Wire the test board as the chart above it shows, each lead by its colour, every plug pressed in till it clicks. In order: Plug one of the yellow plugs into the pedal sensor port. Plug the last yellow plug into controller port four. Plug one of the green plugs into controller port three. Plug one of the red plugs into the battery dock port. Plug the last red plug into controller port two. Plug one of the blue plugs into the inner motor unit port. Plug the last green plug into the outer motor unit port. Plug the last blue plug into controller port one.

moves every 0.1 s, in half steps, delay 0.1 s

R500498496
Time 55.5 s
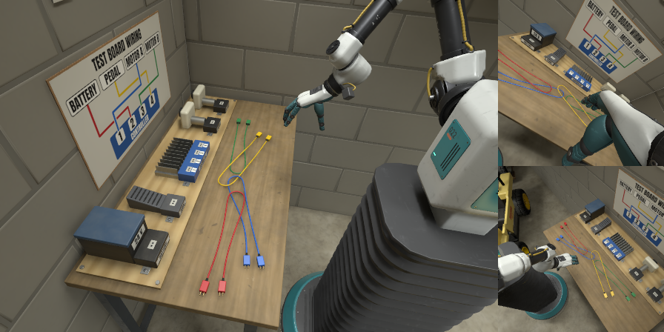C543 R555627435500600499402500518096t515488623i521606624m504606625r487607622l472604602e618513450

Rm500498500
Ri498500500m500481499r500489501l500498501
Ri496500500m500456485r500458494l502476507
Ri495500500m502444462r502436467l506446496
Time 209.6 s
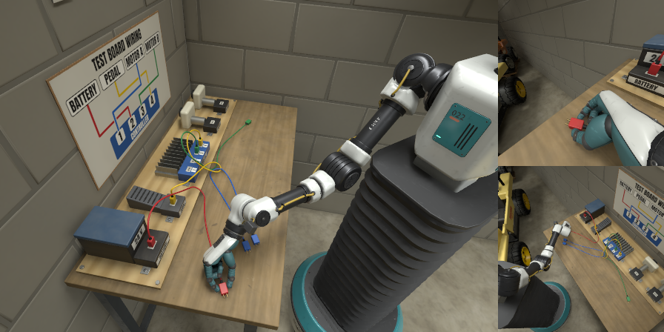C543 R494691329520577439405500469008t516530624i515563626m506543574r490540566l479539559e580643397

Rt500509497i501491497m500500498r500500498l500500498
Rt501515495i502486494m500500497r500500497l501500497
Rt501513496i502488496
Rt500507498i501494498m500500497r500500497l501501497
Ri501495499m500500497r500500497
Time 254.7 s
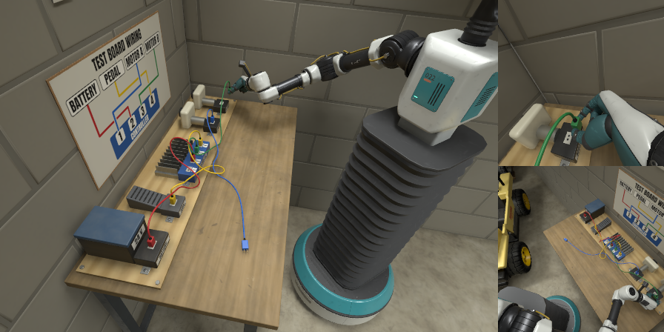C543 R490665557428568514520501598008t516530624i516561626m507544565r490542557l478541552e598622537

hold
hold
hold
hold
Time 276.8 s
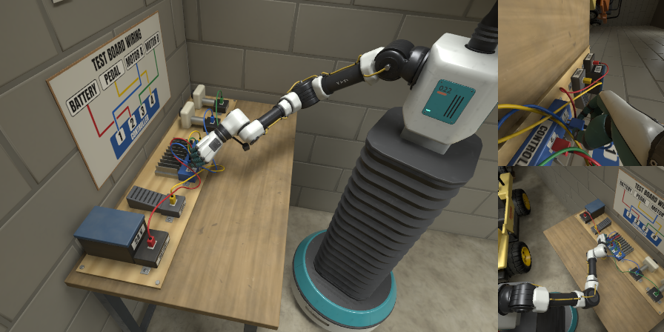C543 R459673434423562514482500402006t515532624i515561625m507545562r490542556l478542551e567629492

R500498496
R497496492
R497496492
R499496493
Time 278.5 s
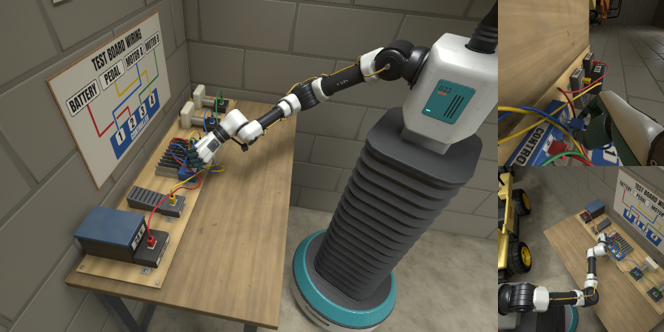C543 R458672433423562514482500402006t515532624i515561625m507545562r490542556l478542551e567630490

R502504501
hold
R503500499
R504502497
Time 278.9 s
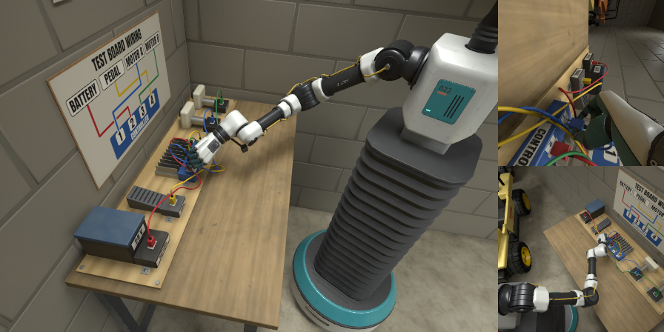C543 R458673433422561512483498401006t515532624i515561625m507545562r490542556l478542551e567630490

R502502496
R502500496
R501498498
R499498502
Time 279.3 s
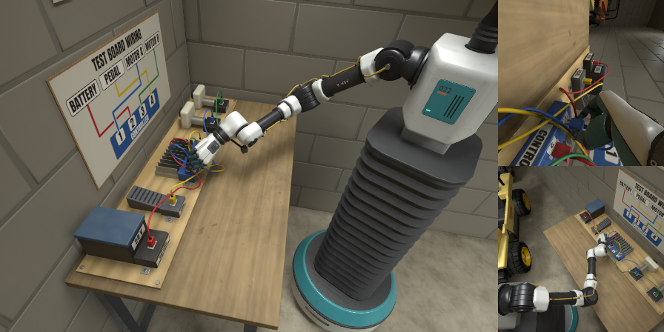C543 R458674433422561512483498401006t515532624i515561625m507545562r490542556l478542551e567631489

R503498504
R506500505
R509500500500500500500
R508500497
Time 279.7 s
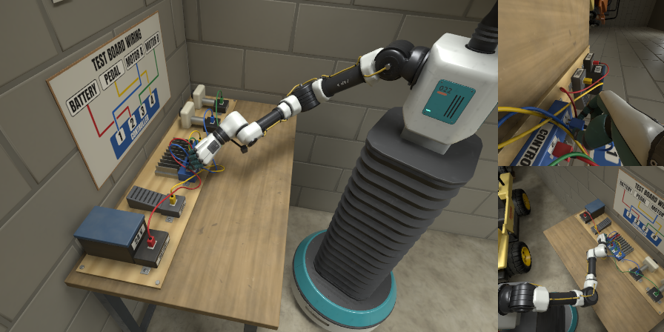C543 R458674433422561512483498401006t515532624i515562625m507545562r490542556l478542551e568631490

R504502497498500499500
R500504500497500501500
R499506502
R501508503498500499500
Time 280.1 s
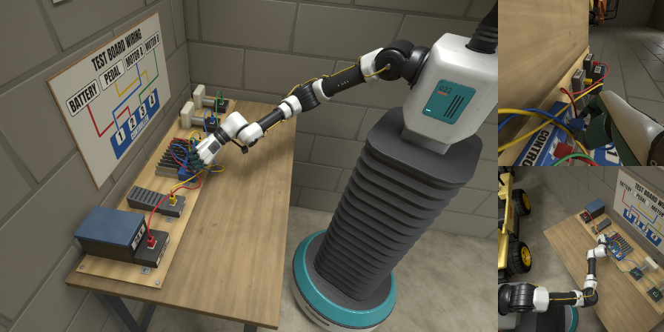C543 R458675433422561511483497402006t514532624i515562625m507545562r490542556l478542551e568632489

hold
hold
hold
R501506503t504524491i505475490m500500501r500501501l500499501
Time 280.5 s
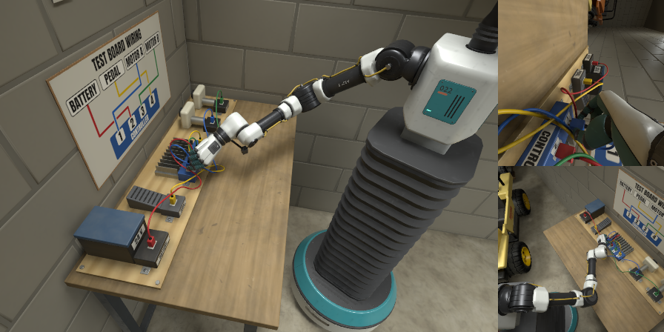C543 R458675433422561511483496402006t514532624i515562625m507545562r490542556l478542551e568631489

R501506503498500499500t506536483i508464481
R500508504498494499500t506538481i508462479r500501500
R502510505498488499500l501500500
R502512505500500500500
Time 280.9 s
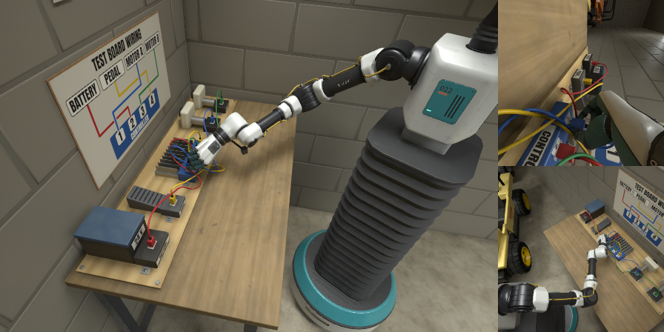C543 R458675433421561508486494401004t513534623i515562625m507545563r490543557l478541552e567630490

R504512502498518499500i508461478
R504514502499520497500
R503514504499502497500
R500516509501484498500
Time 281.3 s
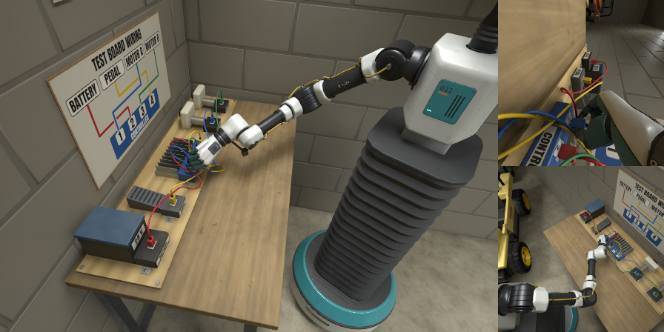C543 R458676433422561512480493402004t511535623i515563625m507545563r490543556l478541551e569633488

R499516511500484500500
R502518510499502497500
R504520506499520497500
R505522504
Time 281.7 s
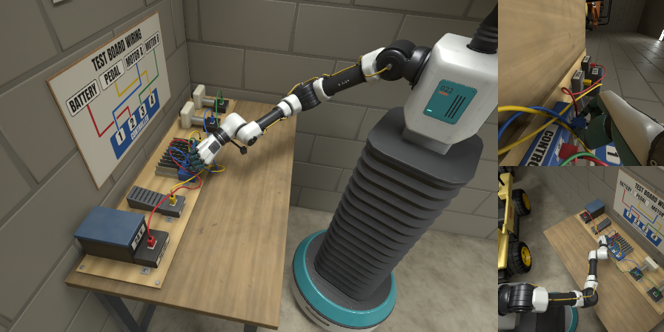C543 R458676433421561507484491402002t510538622i515565626m507545563r490543556l478541551e569632489

R503524508501498498500
R500524513499484497500
R500524513500492496500
R500522509502506496500
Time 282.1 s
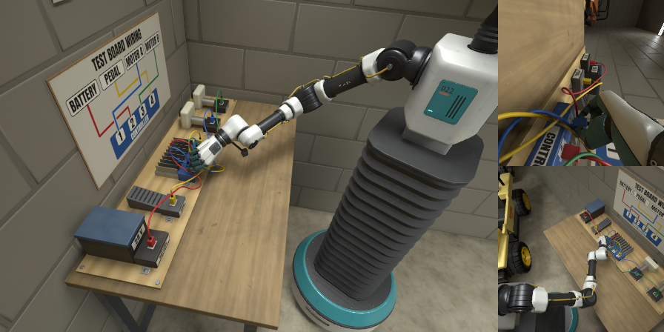C543 R458677434420560505485489402002t509538621i515566626m507545563r490543556l478541551e568632490

R502508501505510498500
R501504498508504497500
R501504498
hold
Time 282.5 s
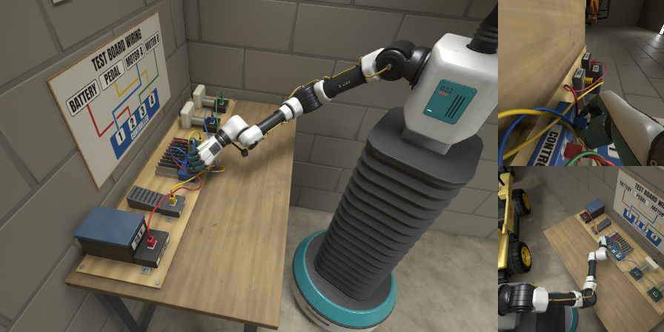C543 R458678434421560508483490402002t510538622i515566626m507545563r490543556l478541551e569633489

hold
R502498501t509529485i508460480
R502494501t506510496i503479492m500500502r500499502l501499502
R502494501t504484502i500505499m499499508r500499505l501498505
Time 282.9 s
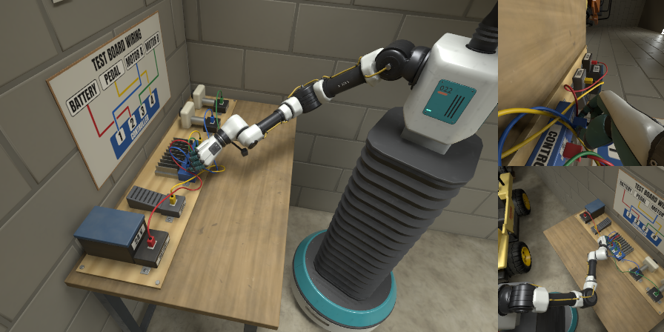C543 R458677434421561508483491402002t511538622i515566626m507545563r490543556l478541551e569632489

R504492502t504474503i500517500m499499510r500498505l501497506
R513486500t503472502i500521500l500499506
R526478497t503474500m500500505r500500502
R539466492t502479499i500505500m500500502r500500502
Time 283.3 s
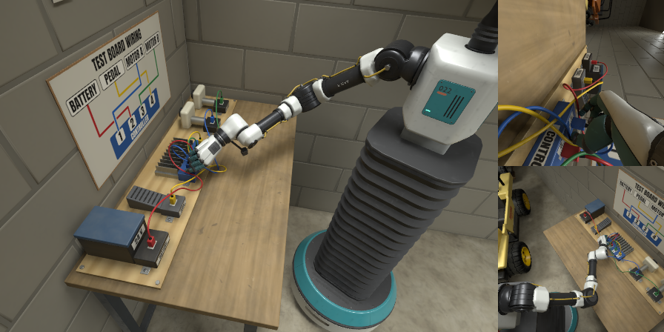C543 R459676434422561509483492402030t515518625i515581625m506544573r490541562l479539558e569631492

R548454483t500482498r500500502
R557440463i500498500r500500502
R560430442t499495499r500500502
R559424426t499505501
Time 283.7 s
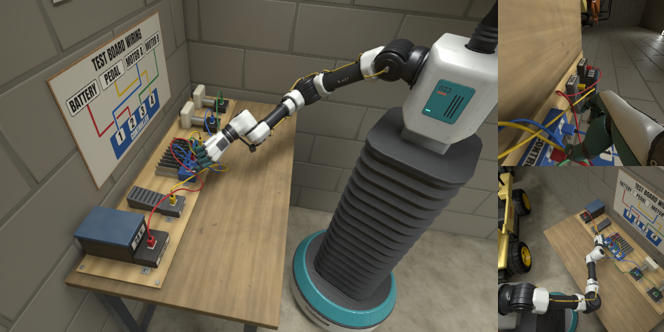C543 R468667429422561509483492402049t516500623i515583625m506544574r490541564l478539559e570626499

R553428421t499510502r500499501
R540440430t499510501r500499501
R530456446
R520468463t500503500
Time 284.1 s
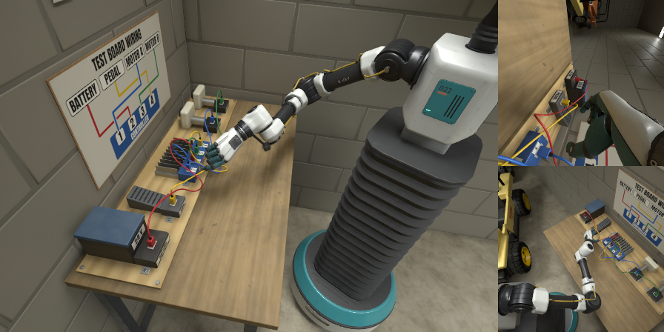C543 R478654415421561509483492402040t515508624i515583625m506544574r490540566l479539559e570630494

R514480476
R506488487
Rt500501500
hold
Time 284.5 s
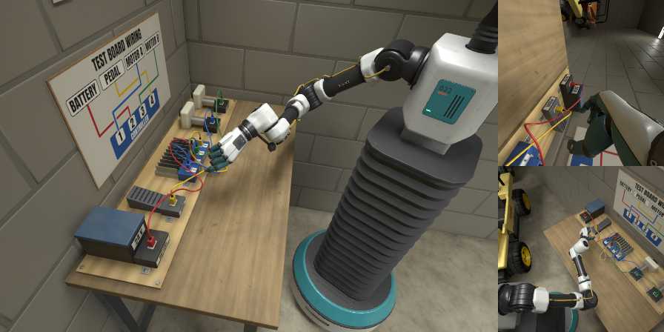C543 R480651411422561509483492402038t515510624i515583625m506544574r490540566l479539559e570632491

hold
hold
hold
R501498498
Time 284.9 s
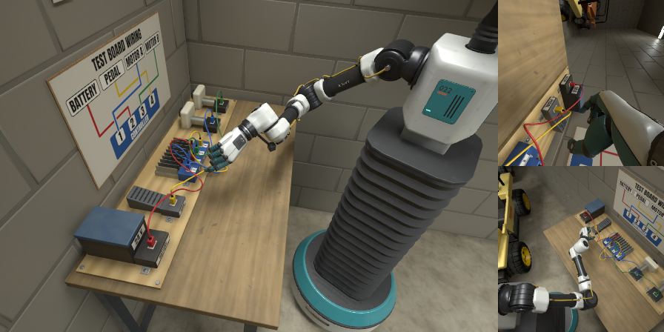C543 R480651411422561509483492402037t515511624i515583625m506544574r490540566l479539559e570632491

hold
hold
hold
hold
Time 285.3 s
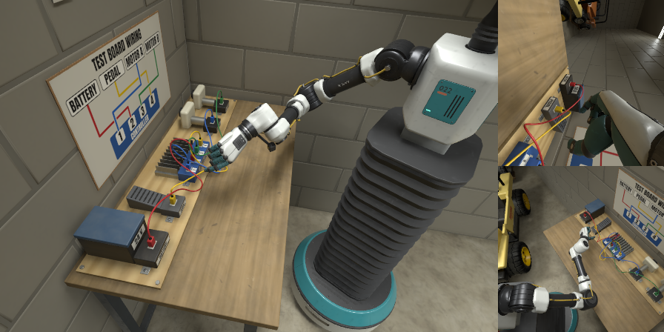C543 R480651411422561509483492402037t515511624i515583625m506544574r490540566l479539559e570632491

done
